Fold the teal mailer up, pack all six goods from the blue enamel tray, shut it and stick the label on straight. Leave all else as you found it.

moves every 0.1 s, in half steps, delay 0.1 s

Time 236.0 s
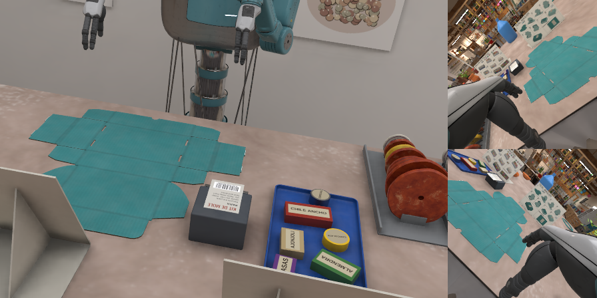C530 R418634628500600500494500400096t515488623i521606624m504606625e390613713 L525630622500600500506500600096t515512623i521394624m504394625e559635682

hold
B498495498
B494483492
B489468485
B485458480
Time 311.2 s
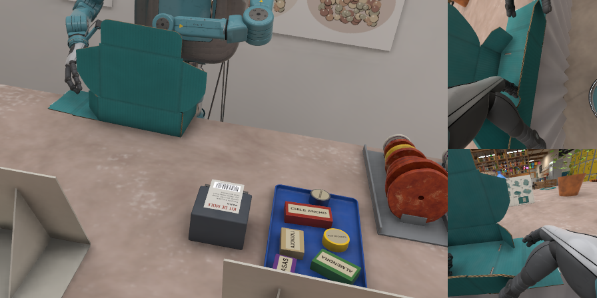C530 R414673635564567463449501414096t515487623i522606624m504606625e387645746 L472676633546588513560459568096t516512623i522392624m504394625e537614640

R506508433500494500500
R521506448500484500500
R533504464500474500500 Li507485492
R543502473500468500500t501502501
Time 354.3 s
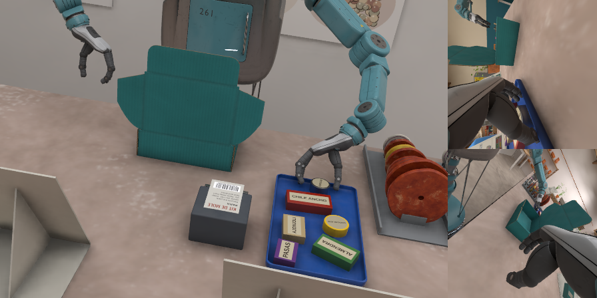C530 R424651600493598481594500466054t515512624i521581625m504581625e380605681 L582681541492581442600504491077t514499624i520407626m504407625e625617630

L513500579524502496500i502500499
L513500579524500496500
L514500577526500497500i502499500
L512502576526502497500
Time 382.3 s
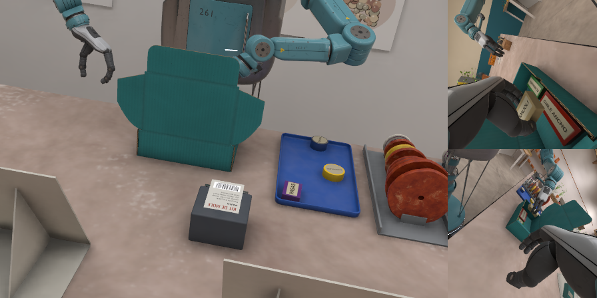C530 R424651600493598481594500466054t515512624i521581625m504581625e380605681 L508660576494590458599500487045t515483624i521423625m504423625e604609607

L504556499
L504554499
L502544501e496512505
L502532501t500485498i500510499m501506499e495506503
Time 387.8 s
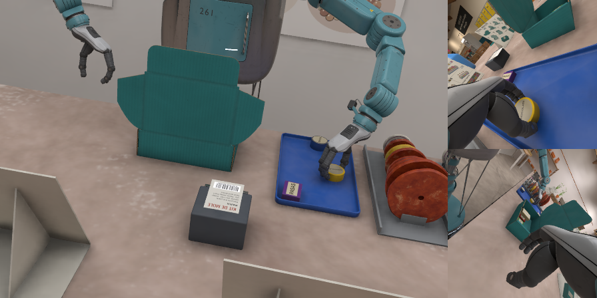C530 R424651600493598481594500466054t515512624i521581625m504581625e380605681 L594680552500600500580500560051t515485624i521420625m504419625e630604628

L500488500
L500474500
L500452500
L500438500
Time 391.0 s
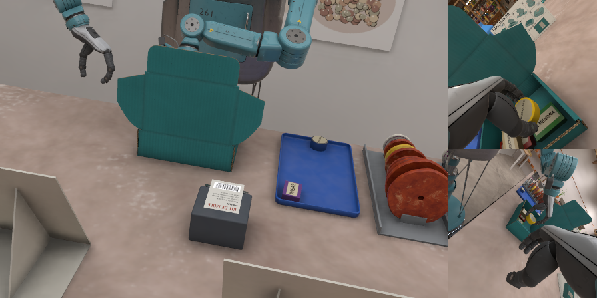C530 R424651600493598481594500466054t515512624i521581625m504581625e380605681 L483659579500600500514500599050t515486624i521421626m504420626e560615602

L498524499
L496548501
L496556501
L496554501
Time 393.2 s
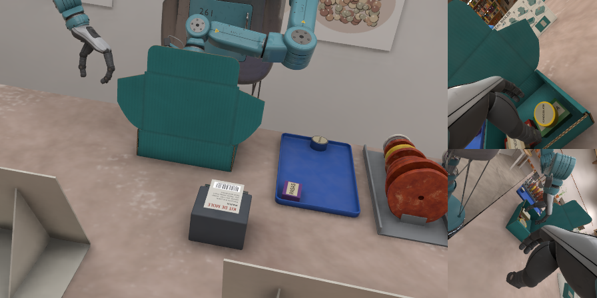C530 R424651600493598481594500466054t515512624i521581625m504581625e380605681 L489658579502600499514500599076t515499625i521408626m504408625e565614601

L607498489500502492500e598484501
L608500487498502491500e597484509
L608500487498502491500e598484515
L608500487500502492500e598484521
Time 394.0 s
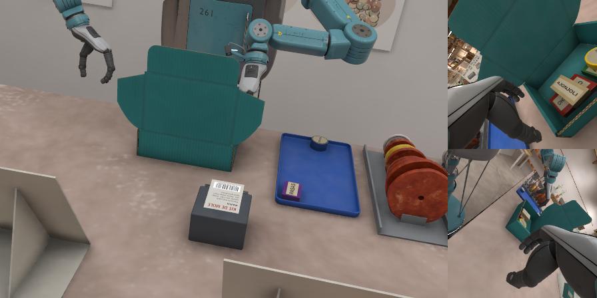C530 R424650599493598481594500466054t515512624i521581625m504581625e380605681 L535656573512599498517500599076t515499625i521408626m504408625e607607608

L603516467500502494500
L596516461500502492500
L571516439498502491500
L543514414498502493500
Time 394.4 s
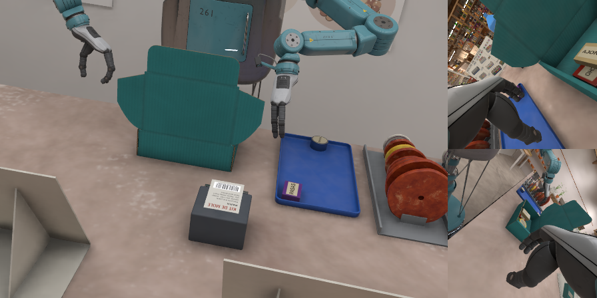C530 R424651600493598481594500466054t515512624i521581625m504581625e380605681 L557659567518598497519500598076t515499625i521408626m504408625e622603618

L519512397498502493500e469496470
L504508391498502493500e452496457
L496506391498502493500
L495510393498502493500
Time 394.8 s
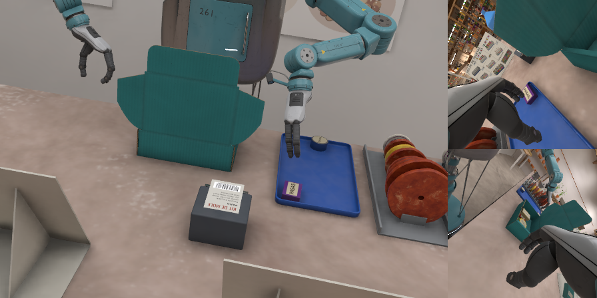C530 R424651600493598481594500466054t515512624i521581625m504581625e380605681 L564662543523597495520500598076t515499625i521408626m504408625e614602611

L494530405497502495500
L495546422497502497500
L498536456
L498514485498500499500
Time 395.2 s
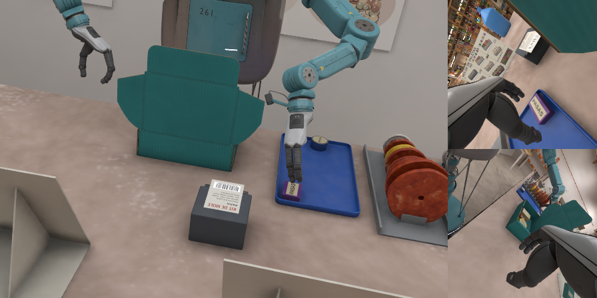C530 R424651600493598481594500466054t515512624i521581625m504581625e380605681 L564668526526596495521499598076t515499625i521408626m504408625e604605605

hold
hold
hold
hold
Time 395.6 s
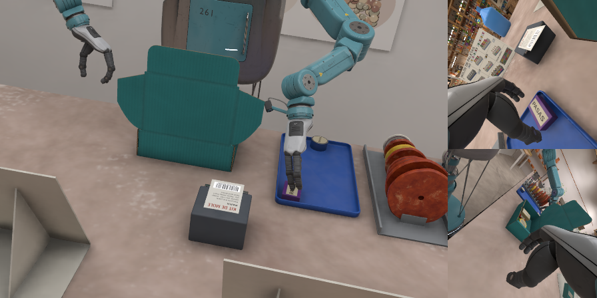C530 R424651600493598481594500466054t515512624i521581625m504581625e380605681 L563669524527596494522500598076t515499625i521408626m504408625e602606605

L495516503
L491534504500498500500
L491542502
L495538503
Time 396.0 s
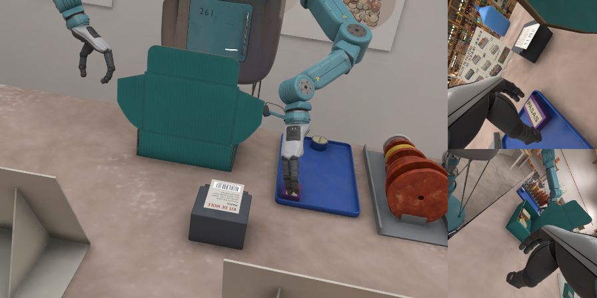C530 R424651600493598481594500466054t515512624i521581625m504581625e380605681 L562674524527596495521500598076t515499625i521408626m504408625e600607605

L502522521e511504505
L506508537
L508510529i500502500
L503516511i500503500
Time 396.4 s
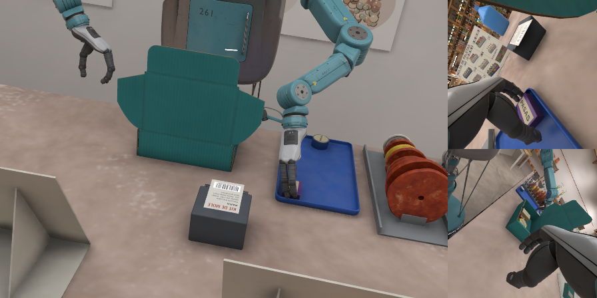C530 R424651600493598481594500466054t515512624i521581625m504581625e380605681 L563678529527596494521500598077t515499625i521405626m504408625e602609606

L501514502i500504500
L501512502
Lt500496499i501501500m500506500
Lt500491500m500511501
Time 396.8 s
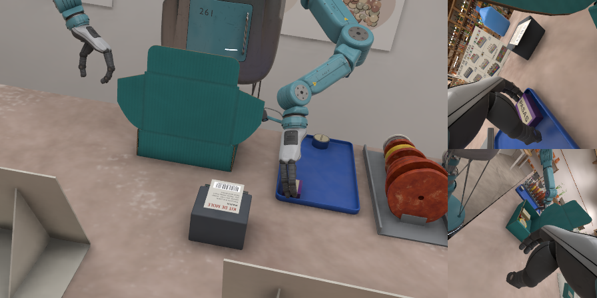C530 R424651600493598481594500466054t515512624i521581625m504581625e380605681 L563679529526596493521502598076t515498625i520405625m504409625e603610607

Lt500489500m500512501
Lt500499500i501504501m501500500
Lt500495500i501509501m500499499
Lt501487500i500514501m500503499
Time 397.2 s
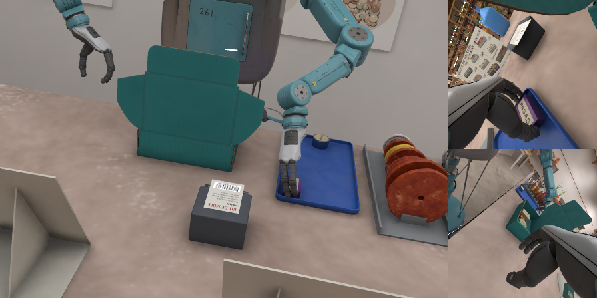C530 R424651600493598481594500466054t515512624i521581625m504581625e380605681 L563679529526596493521502598068t515493624i520405625m504415626e603610607

Lt501480499i500518501m500506499
Lm500507499
L503504505t500484498i501517500m500512498
L503494505i501514500
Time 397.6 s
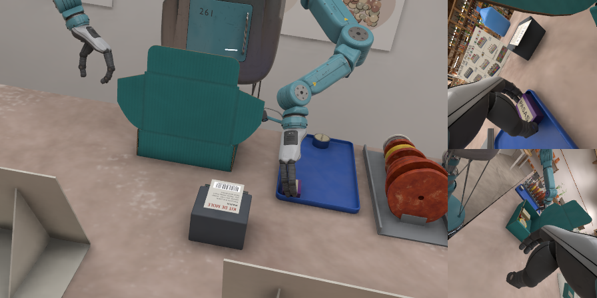C530 R424651600493598481594500466054t515512624i521581625m504581625e380605681 L562679529526596492521502598060t516486625i520410625m504412625e603610607

L503472503
L500444500i500511500
L500442500
L500470500t500481498i500508500m501509499
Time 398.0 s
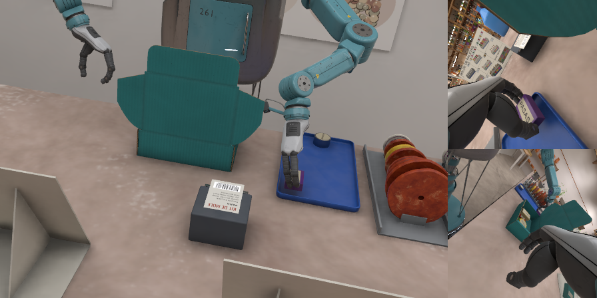C530 R424650600493598481594500466054t515512624i521581625m504581625e380605681 L563671529527596494521501598060t516489625i521414626m504414625e605607607

hold
hold
L500498500
L499492504
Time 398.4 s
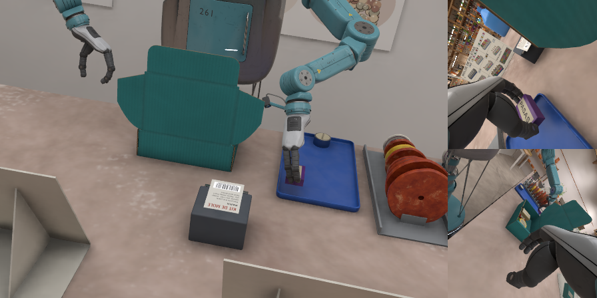C530 R424651600493598481594500466054t515512624i521581625m504581625e380605681 L563669529527596494521500598060t515489625i521414626m504414625e606606607

L495458517500506500500
L488422534500514500500e537460508
L483410551500524500500
L481414565501532498500
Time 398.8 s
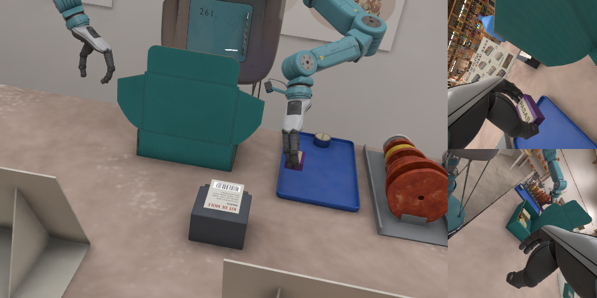C530 R424651600493598481594500466054t515512624i521581625m504581625e380605681 L561656536526596491530501595060t515489625i521414626m504414625e613599609

L480418571502536499500
L479418573502538501500
L477418573502538501500
L475420572502536501500
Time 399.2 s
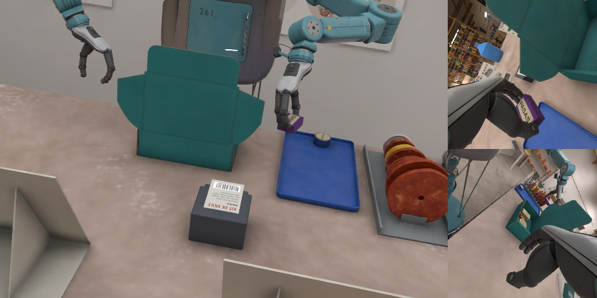C530 R424651600493598481594500466054t515512624i521581625m504581625e380605681 L557640549523596485552501585060t515489625i521414626m504414625e620594613

L465430571502538501500
L451446569502538501500e507472504
L430480557501538498500e484486483
L411514541501538498500e462506466
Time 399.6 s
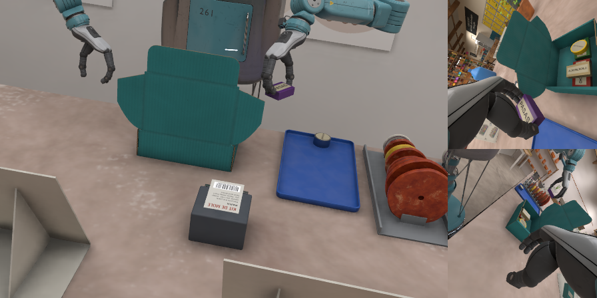C530 R424650600493598481594500466054t515512624i521581625m504581625e380605681 L548627564519596479573501568060t515489625i521414626m504414625e625587616

L401536532502538501500e451518459
L402540530502536501500
L402538530500536500500
L402538530499538502500
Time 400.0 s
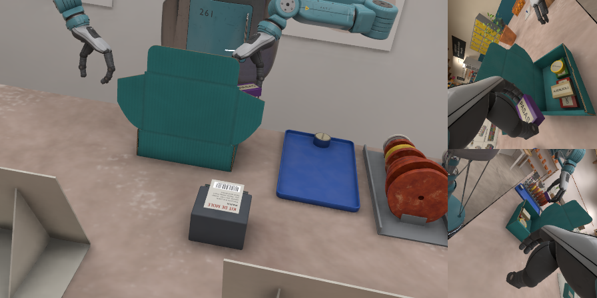C530 R424651599493598481594500466054t515512624i521581625m504581625e380605681 L527634571513596475589499545060t515489625i521414626m504414625e615590608

L404540531501538502500
L405540527500538500500
L406540511500536500500
L407542490499536502500
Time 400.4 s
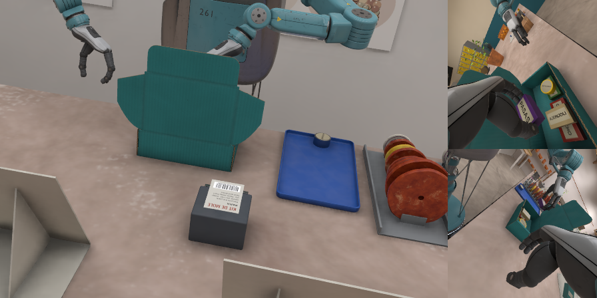C530 R424651600493598481594500466054t515512624i521581625m504581625e380605681 L505643576506596473598499519060t515489625i521414626m504414625e600596601

L417544464499538502500
L428546440499536502500
L438552433499528502500
L448558442500518500500
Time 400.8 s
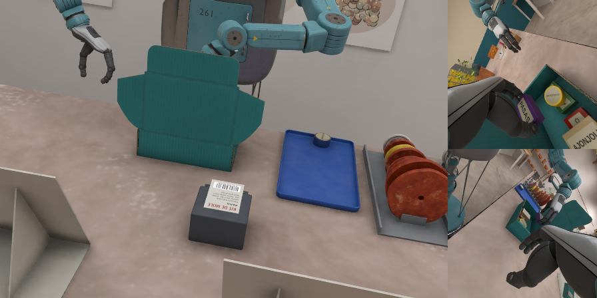C530 R424651600493598481594500466054t515512624i521581625m504581625e380605681 L488652567498596473600500492060t515489625i521414626m504414625e583600597

L471538465500508500500e451514503
L492512485e485500502
L501500496
hold
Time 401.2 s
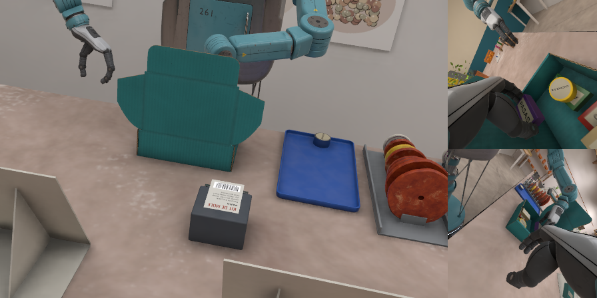C530 R424650600493598481594500466054t515512624i521581625m504581625e380605681 L482659561497596473599500486060t515489625i521414626m504414625e572603597

hold
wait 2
L501500498
L501500498
hold
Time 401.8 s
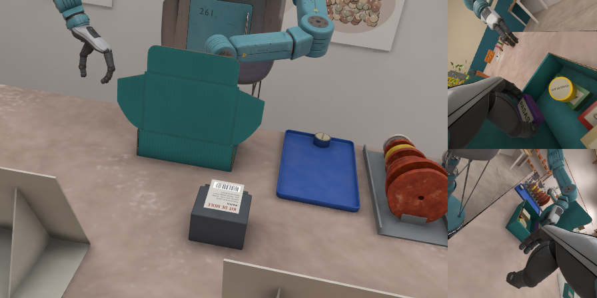C530 R424651600493598481594500466054t515512624i521581625m504581625e380605681 L482659561497596473599500487060t515489625i521414626m504414625e572603597

hold
L502534499
L505570497
L505586497
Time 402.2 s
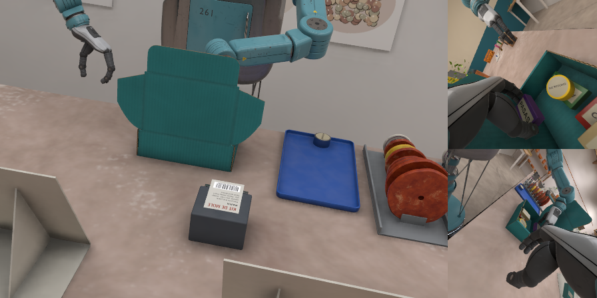C530 R424651600493598481594500466054t515512624i521581625m504581625e380605681 L483664560497596473599500487060t515489625i521414626m504414625e572604597

L504580499
L504560501
L502538501t500486499i500506500m500507500
L500516500t500495500i500502500m500502500
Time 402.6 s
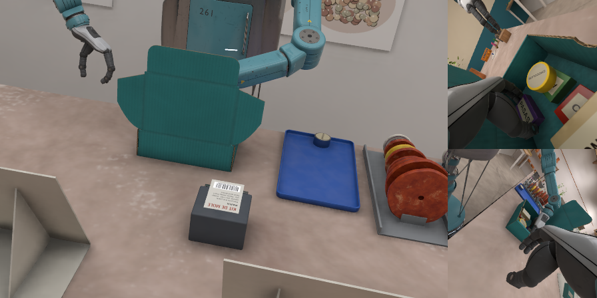C530 R424651600493598481594500466054t515512624i521581625m504581625e380605681 L484679560497596473599500487060t515489625i521414626m504414625e569613601

L500506500500502500500t500501500i500499500m500499500
L500506500t500501500i500498500m500498500
Lt500501500i500498500m500498500
Lt500502500i500497500m500497500
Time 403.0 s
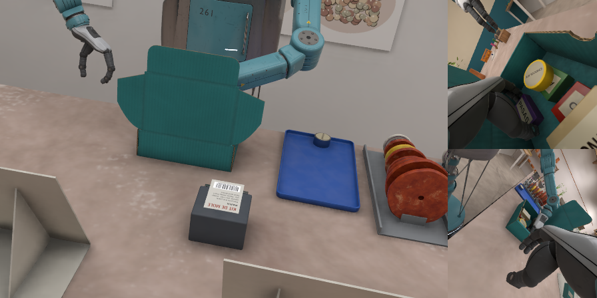C530 R424651600493598481594500466054t515512624i521581625m504581625e380605681 L484680560496596473599500486064t515491625i521412626m504413625e569615601

Lt500503500i500497500m500497500
Li500499500m500498500
L500492500t500504500
L500454500e512470487
